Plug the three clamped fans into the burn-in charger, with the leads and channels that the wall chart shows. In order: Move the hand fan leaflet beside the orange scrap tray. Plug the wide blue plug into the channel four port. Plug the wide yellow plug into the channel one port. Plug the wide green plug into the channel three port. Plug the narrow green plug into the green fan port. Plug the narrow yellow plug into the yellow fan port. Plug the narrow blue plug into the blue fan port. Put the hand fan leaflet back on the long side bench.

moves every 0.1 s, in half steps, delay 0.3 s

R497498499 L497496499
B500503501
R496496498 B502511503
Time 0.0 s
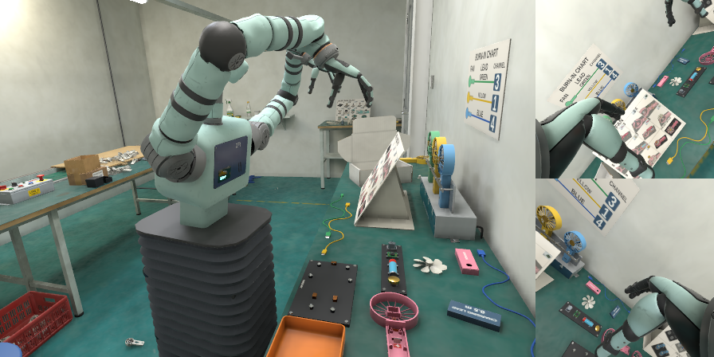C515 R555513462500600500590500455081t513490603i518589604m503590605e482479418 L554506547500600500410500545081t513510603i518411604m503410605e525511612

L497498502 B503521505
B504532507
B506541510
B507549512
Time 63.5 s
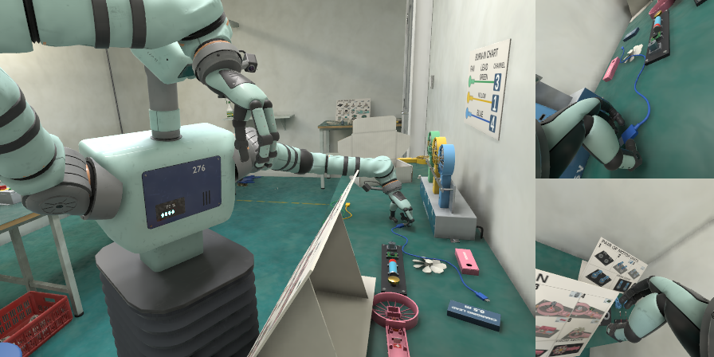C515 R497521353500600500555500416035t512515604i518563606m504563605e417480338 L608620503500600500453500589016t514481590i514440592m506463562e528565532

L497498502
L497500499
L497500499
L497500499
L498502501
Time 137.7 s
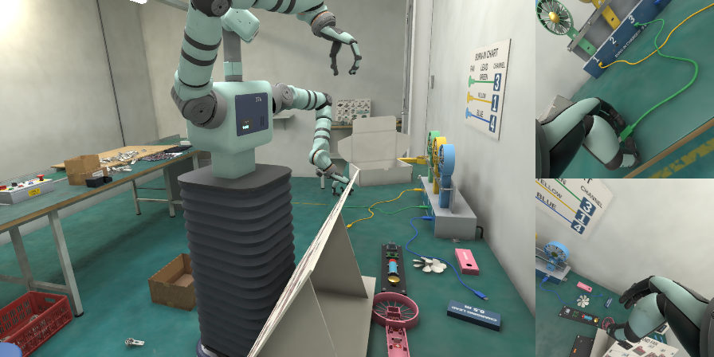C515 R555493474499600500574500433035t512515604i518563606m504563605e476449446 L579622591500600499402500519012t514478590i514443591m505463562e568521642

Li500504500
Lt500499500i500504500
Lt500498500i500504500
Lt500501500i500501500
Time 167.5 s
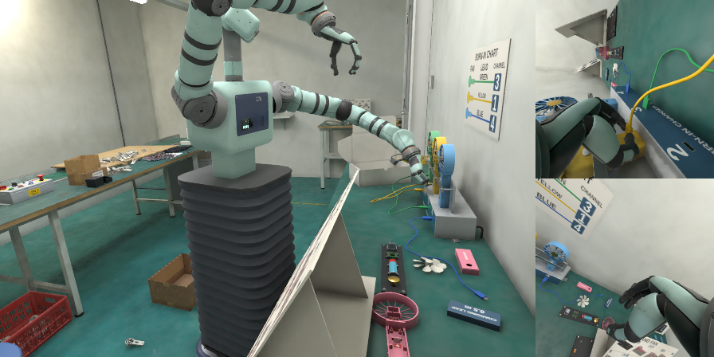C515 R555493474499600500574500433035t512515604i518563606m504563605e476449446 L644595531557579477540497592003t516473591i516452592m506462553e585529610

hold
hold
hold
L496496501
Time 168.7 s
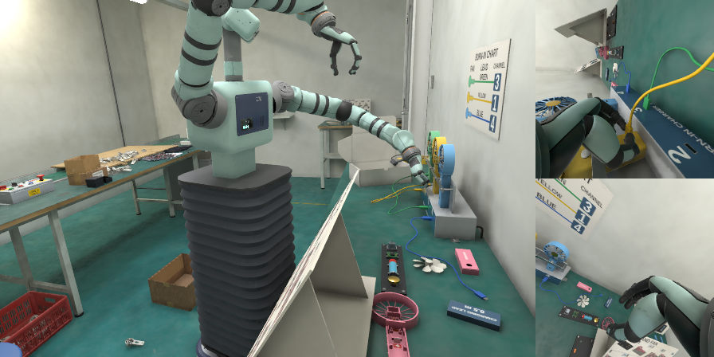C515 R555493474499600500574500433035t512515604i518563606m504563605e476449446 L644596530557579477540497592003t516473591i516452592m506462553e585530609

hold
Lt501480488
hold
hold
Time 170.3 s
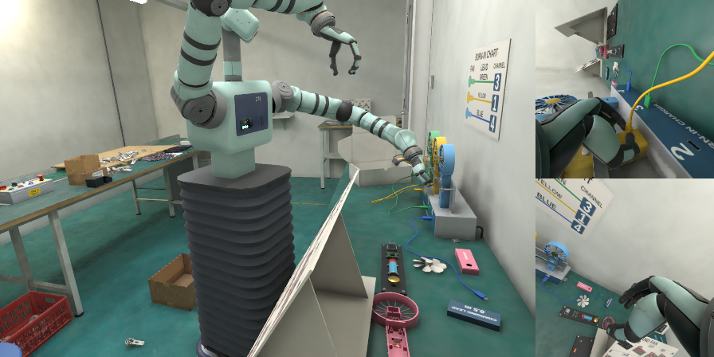C515 R555493474499600500574500433035t512515604i518563606m504563605e476449446 L645595530557579478540497592003t517473591i516452592m506462553e585530608

L512498497502506499500
L512498499502508499500
L511498498499494498500t499481489
L509500496499482498500
L509498496500492500500
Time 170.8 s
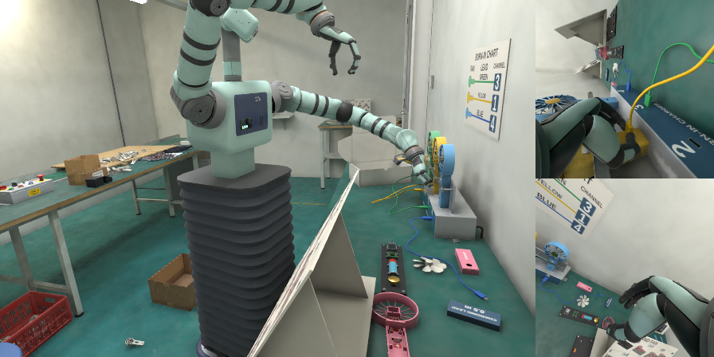C515 R554493474500600500574500433035t512515604i518563606m504563605e476449446 L646595529556579476543497590003t518473591i516452591m506462553e585531607

L509496499500504500500
L507496500499506498500
hold
hold
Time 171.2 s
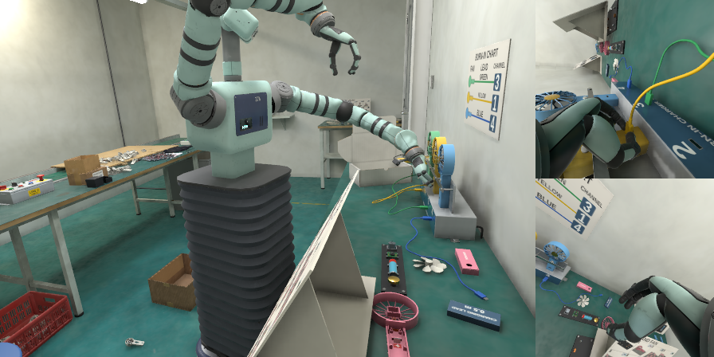C515 R554493474500600500574500433035t512515604i518563606m504563605e476449446 L646596529557579479538497593003t518473591i516452591m506462553e586530606

L509498499502500499500
hold
Lt498481489
L504496499
hold
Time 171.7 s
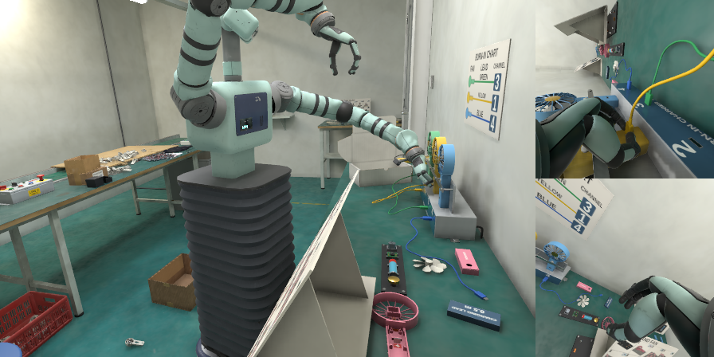C515 R554493474500600500574500433035t512515604i518563606m504563605e476449446 L647596529557579478540497592003t518473591i516452591m506462553e585531606

L504496499501500502500
L504496499504498502500
L504496499504490502500
L504498499501488502500
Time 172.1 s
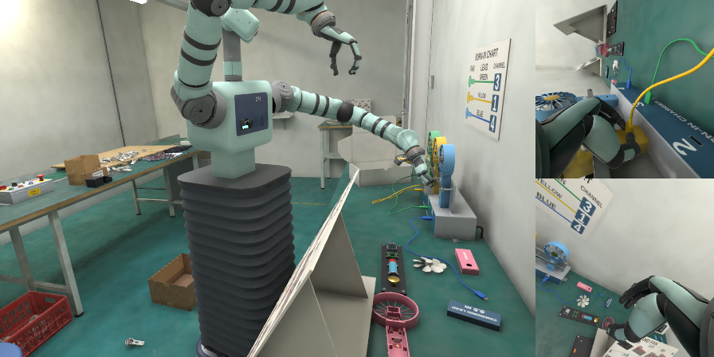C515 R555493474499600500574500433035t512515604i518563606m504563605e476449446 L647596529557579478540497592003t518473591i516452591m506462553e586530606

L506498501500506500500
L506498501499522498500
L506498501499512498500
L506498498500494500500
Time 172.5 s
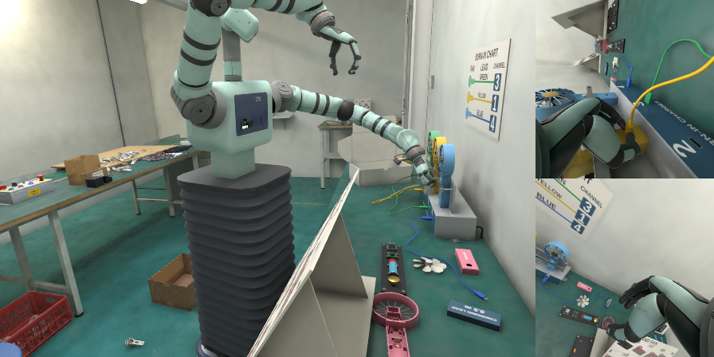C515 R555493474500600500574500433035t512515604i518563606m504563605e476449446 L647596529557581482535496594003t517473591i516452591m506462553e586529605

L506496498502490499500t497481489i504518486
hold
hold
hold
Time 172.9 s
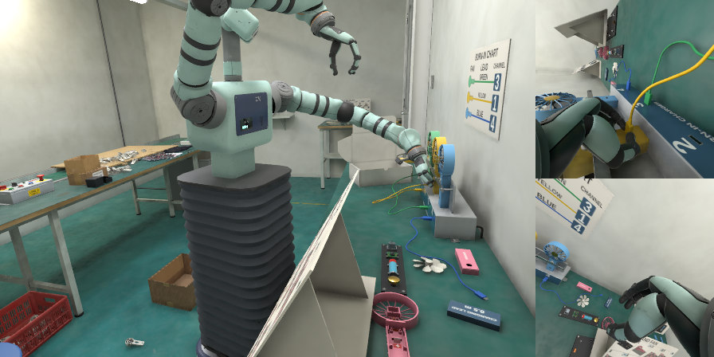C515 R555493474500600500574500433035t512515604i518563606m504563605e476449446 L647596529555581478541496591003t518473591i516452591m506462553e586530605

hold
hold
L506498498500494500500
L508498497500490500500
L509498499502506499500
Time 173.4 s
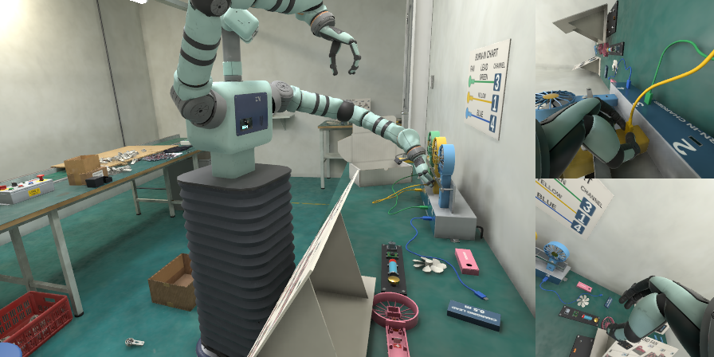C515 R555493474499600500574500433035t512515604i518563606m504563605e476449446 L647596529556580480539496592003t517473591i516452591m506462553e586530605

L508496502502520499500
L510498500500510500500
L509498499499494498500
L509496499499492498500t501480488i504518488
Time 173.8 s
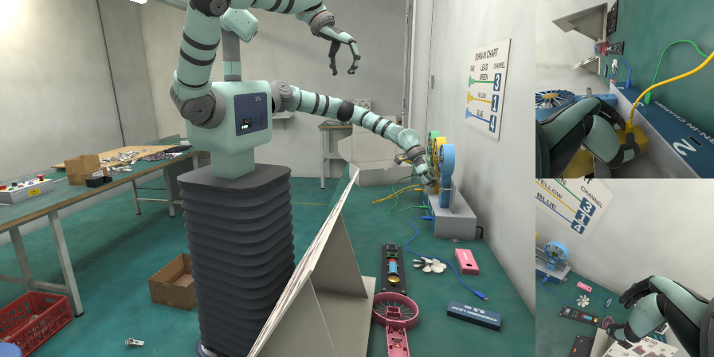C515 R554493474500600500574500433035t512515604i518563606m504563605e476449446 L647596529555581480541495591003t517473591i516452591m506462553e586530604

hold
hold
hold
L504498499501500504500t499485492i503514492
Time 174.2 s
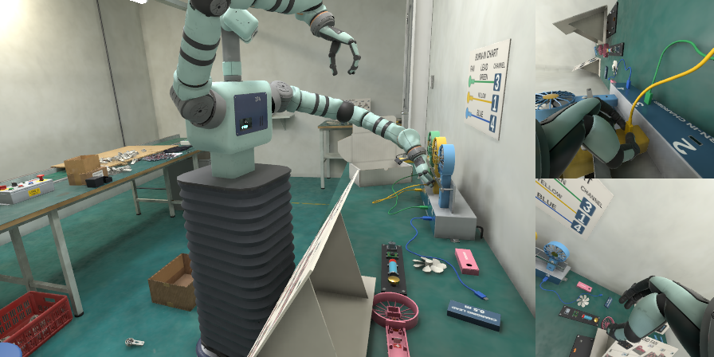C515 R554493474500600500574500433035t512515604i518563606m504563605e476449446 L647596529556581479540496592003t518473591i516452591m506462553e586530604

L503498501501500509500t499495498i501505498
L498498501502498513500t500501500i500499500
L495498503502498518500t500502500
L493498505503500515500t500503500i500498500
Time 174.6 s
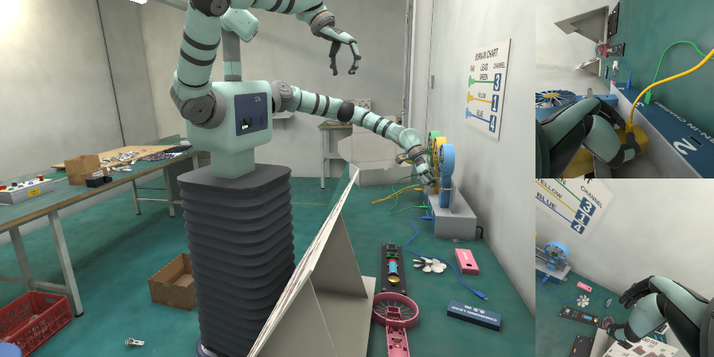C515 R555493474499600500574500433035t512515604i518563606m504563605e476449446 L647595529554582480540497592003t518473591i515452591m506462553e586530604

L492498503501500509500t500503500i500498500
L494496502501500504500t499504500i499494500m500500502
Lt498502500i499494500m500501505
Li499496500
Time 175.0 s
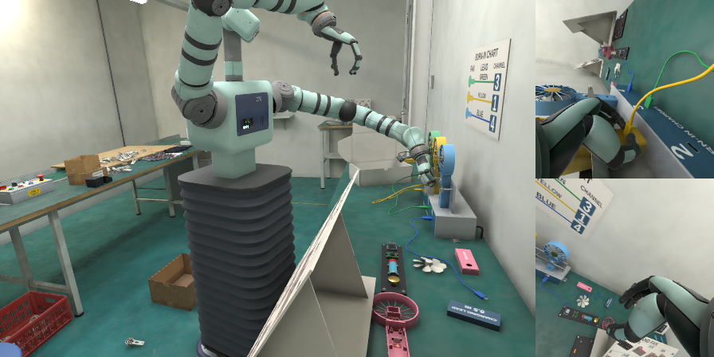C515 R555493473499600500574500433035t512515604i518563606m504563605e476449446 L647596529545587481540499592006t518475591i515450592m506462553e587529602

Lt498499500m500500505
Lt498497500i500503500m500500506
Lt499495500i501505500
hold
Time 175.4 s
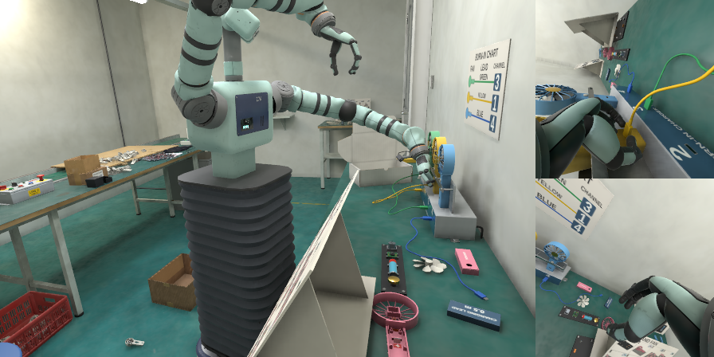C515 R555493474499600500574500433035t512515604i518563606m504563605e476449446 L646596530543588481540500592011t516477591i514445592m506463557e587529602

Li501505500
Lt500498500i501505500
Lt500503500i500501500
Lt500496497i501506496m500500499
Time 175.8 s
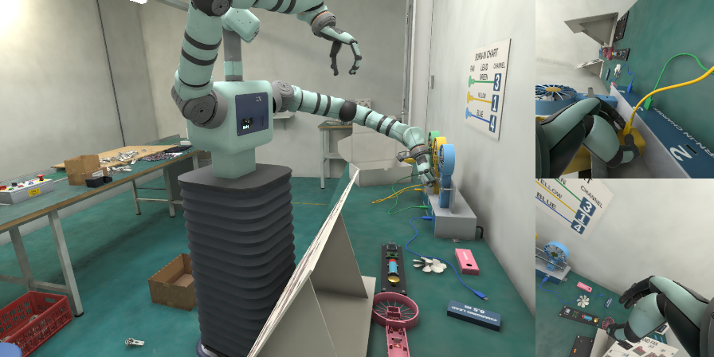C515 R555493474499600500574500433035t512515604i518563606m504563605e476449446 L646596530543588481540500592004t515473591i515449592m506463562e587529602

Lt501488492i502513491m500500497
Lt502482490i504517488
Lt502484491i503516489m500500497
Lt502482490i503518488m500500497
hold
Lm500500497
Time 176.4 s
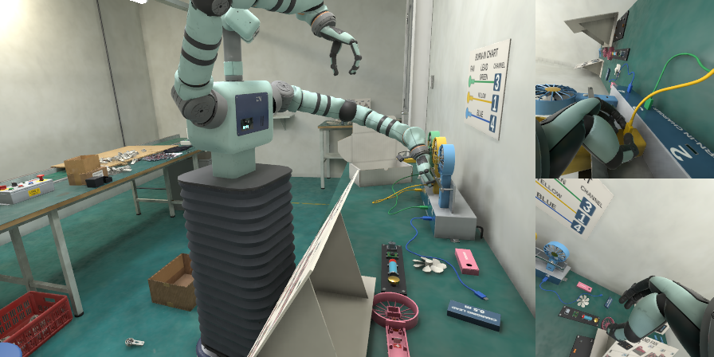C515 R555493474499600500574500433035t512515604i518563606m504563605e476449446 L646596530543588481540500592002t515472590i516451591m506463560e587529602

hold
L502498499
L505498497m500500498
L507498495500494500500
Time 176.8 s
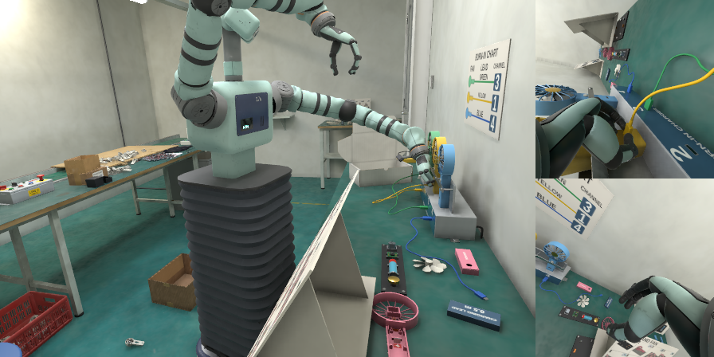C515 R555493474499600500574500433035t512515604i518563606m504563605e476449446 L646596530544588481540500592002t515472590i515451592m506463556e587529602

L507498495500492500500
L509498499500504500500m500499498
L512498499500516500500
L511498498500508500500
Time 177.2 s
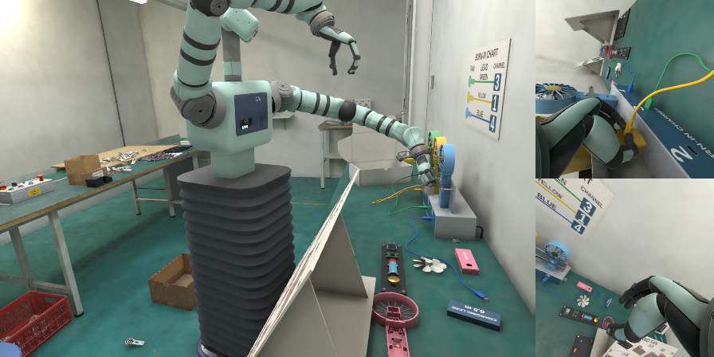C515 R554493474500600500574500433035t512515604i518563606m504563605e476449446 L646596529544588483537500593002t516472590i515451592m506463554e587529601

L509498496499494498500
L509498496
hold
hold
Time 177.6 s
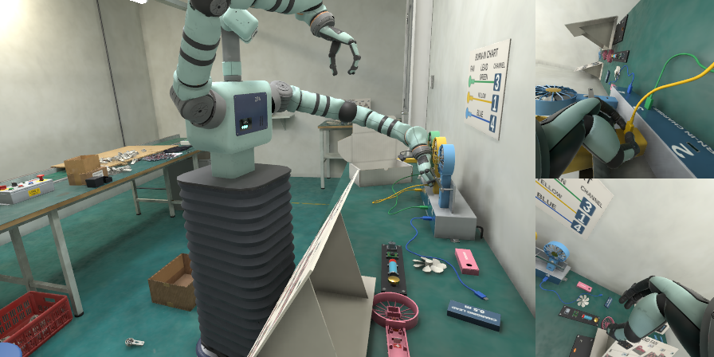C515 R554493474500600500574500433035t512515604i518563606m504563605e476449446 L647596529543588481541500591003t517472590i515451592m506462553e587530599

L508498497t500486492i503514491
L506500498501498502500t500495498i501505498
L502500499t500501500i500499500
L500500500t500502500
L498500501t500502500i500498500
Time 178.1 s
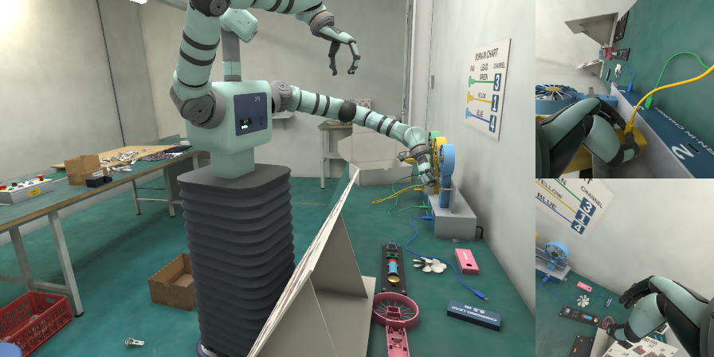C515 R554493474500600500574500433035t512515604i518563606m504563605e476449446 L647596529544588481540500592003t517472590i515451592m505462553e587530599

L497498502501498502500t500503500i500497500
Lt500505501i499495500
Lt500503500
L497496499t500501500
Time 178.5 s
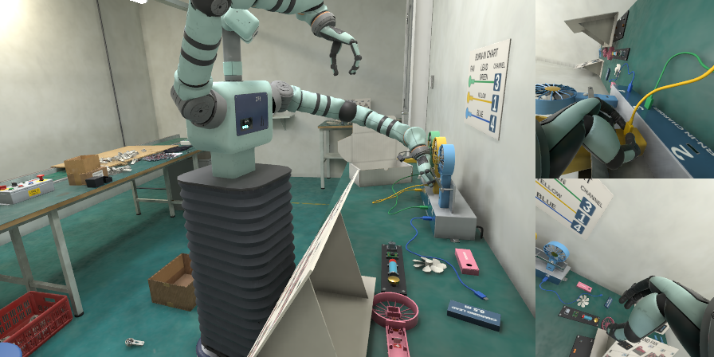C515 R555493473499600500574500433035t512515604i518563606m504563605e476449446 L647596529543588481540500592005t517474590i515450592m506462553e587530600

hold
Lt498497500i501503500m500502510
Lt498495500i501505500
hold
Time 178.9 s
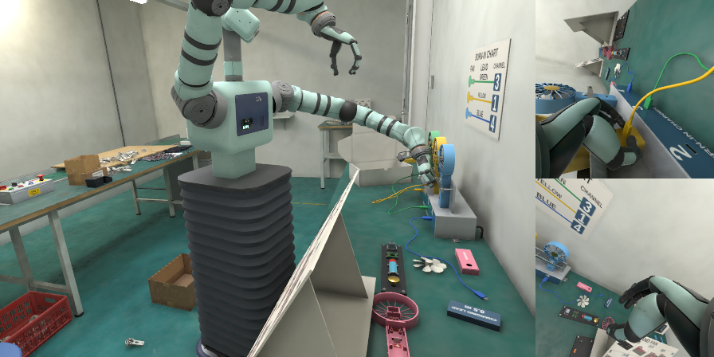C515 R555493474499600500574500433035t512515604i518563606m504563605e476449446 L647596529543588482539500592011t517477590i514445592m506462553e587529601

Li500505500
Lt500498500i500501500
Lt500503500
Lt500495497i501507495m500499499
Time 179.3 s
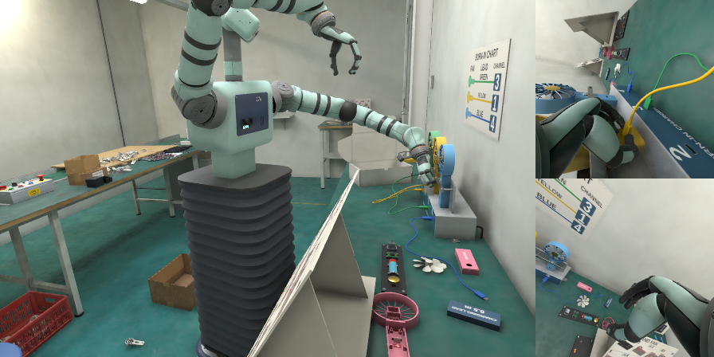C515 R555493474499600500574500433035t512515604i518563606m504563605e476449446 L647596529543588482539500592003t515473590i515450592m506464562e587529601

Lt501488493i503514491m500500498
Lt502482490i504518488m500500497
Lt501485492i503515490m500500497
Lt502484491i504517489
Lt501485492i503515490m500500497
Lt501489494i502512492
Lt501487492i503515490m500500497
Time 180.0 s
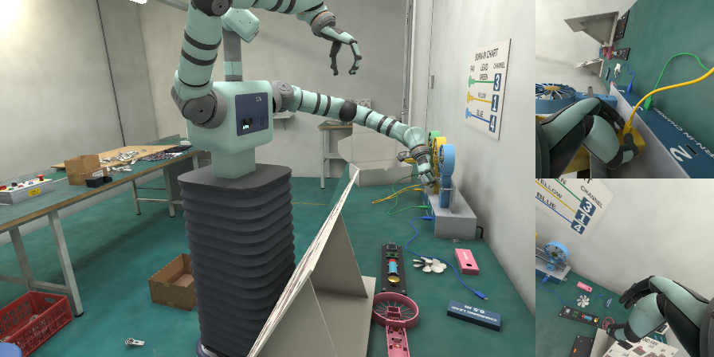C515 R555493474499600500574500433035t512515604i518563606m504563605e476449446 L647596529543588482539500592002t515472590i515451591m506464559e587529601

L502498499t501491495i502511493
L503498498m500500498
L507496495500494500500t501488494i502513492m500500498
L508498497500492500500t501486493i503514491
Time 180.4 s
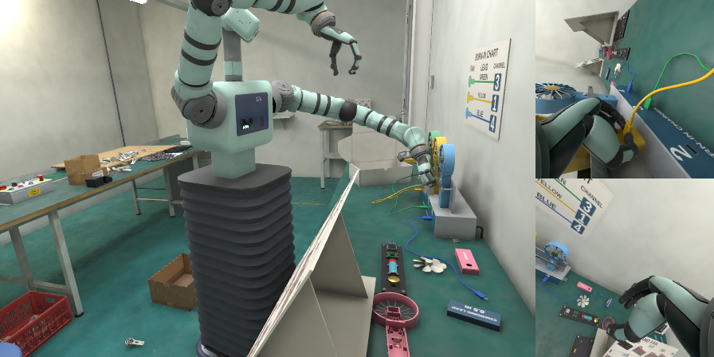C515 R555493474499600500574500433035t512515604i518563606m504563605e476449446 L647596529543589482539500592002t515472590i516451591m506463556e587529600

L511498498500504500500t501484491i503515489m500499498
L512498499500514500500t501483491i503516489
L513498498500506500500
L512498497498494501500
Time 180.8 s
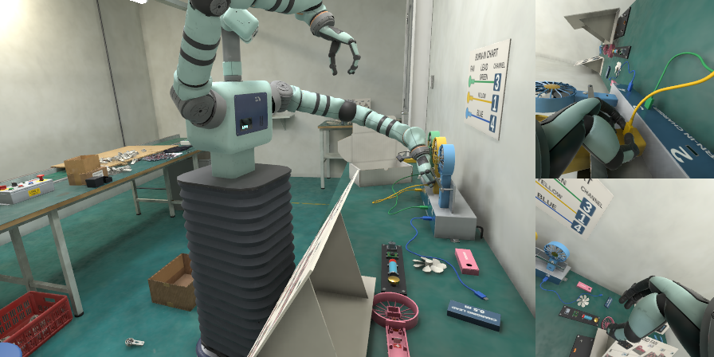C515 R554493474500600500574500433035t512515604i518563606m504563605e476449446 L647596529543588483537500593003t516473589i516452591m505463554e587530599

L512496497498492501500
hold
hold
hold
